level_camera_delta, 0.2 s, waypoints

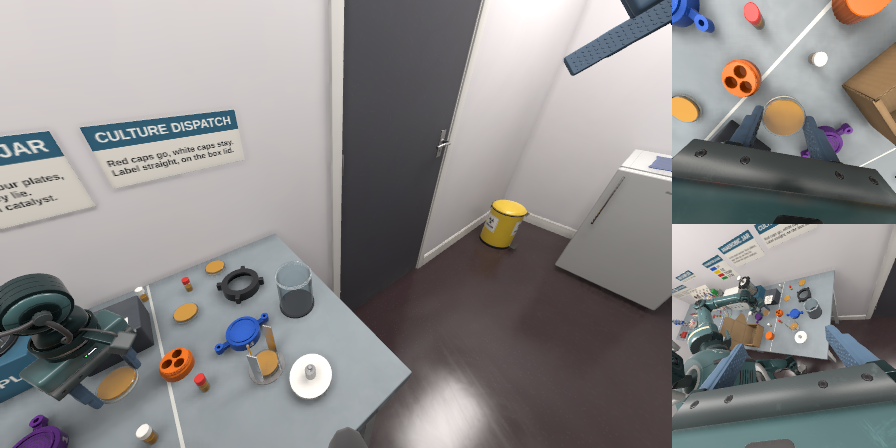R 219 -14 253, -76 62 21, 48 32 82, 110. L -388 474 208, 0 100 0, -32 0 -95, 56. Base. Head 2 34. Camera 566, 0 56 83, 100 0 0

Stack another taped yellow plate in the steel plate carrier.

R500500501 L543480518500517500496 B500500500
